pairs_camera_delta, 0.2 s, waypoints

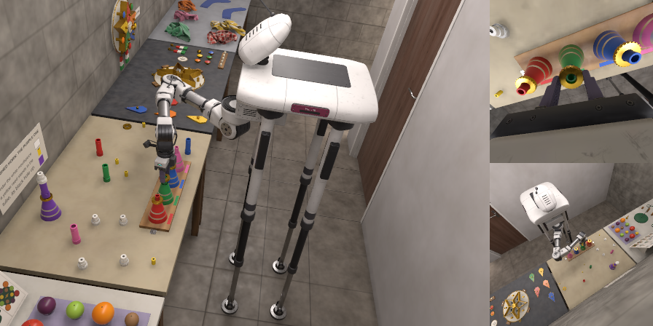R -336 55 1683, -13 76 63, 20 -61 77, 42. Base. Camera 1301, 12 -76 -63

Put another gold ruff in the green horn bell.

position x=+0 y=+2 z=+2 grip=-10 | base forward=+0 left=+0 turn_left=+0.0
